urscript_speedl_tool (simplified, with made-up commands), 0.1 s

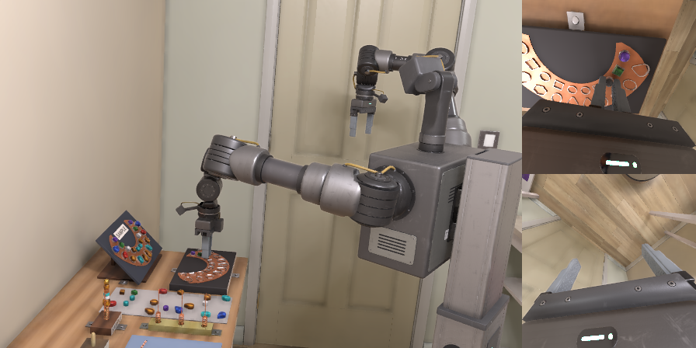R 387 285 1952, 0 100 0, -62 0 -78, 110. L -123 630 1540, 0 100 0, 20 0 98, 12. Base. Camera 670, 2 23 97, 100 -7 0

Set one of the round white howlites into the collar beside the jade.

right: speedl(in_tool([0.000, 0.000, 0.000, 0.00, 0.00, 0.00]), a=5)
right: rq_move(0)
left: speedl(in_tool([0.003, -0.002, 0.010, 0.00, 0.00, 0.00]), a=5)
left: rq_move(255)
set_base([0.000, 0.000, 0.00])
